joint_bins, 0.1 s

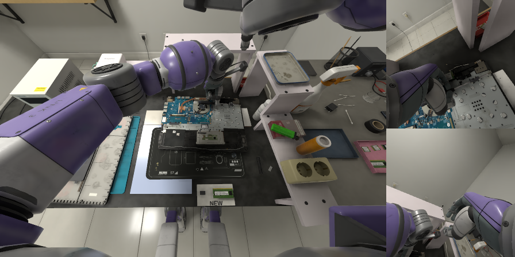R joints 146 37 -100 137 54 -109 114, 481 -124 337, 38 -16 -91, 84 -34 42, 24, tips 15 28 124, 24 67 125, 6 66 125, -10 40 66. L joints 98 -1 -83 60 64 -82 71, 516 -102 35, -52 -12 -84, -83 -12 54, 0, tips 17 -40 106, 19 -57 107, 6 -45 62, -10 -44 55. Torso joints 381. Base. Head 0 63. Camera 165 0 500, 45 0 -89, 0 -100 0

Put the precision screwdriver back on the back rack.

128 128 128 128 128 128 128 63 128 128 128 128 128 128 128 128 128 128 128 128 128 128 128 128 128 129 125 1 128 128 128 128 128 128 128 128 128 128 128 128 128 128 128 128 128 128
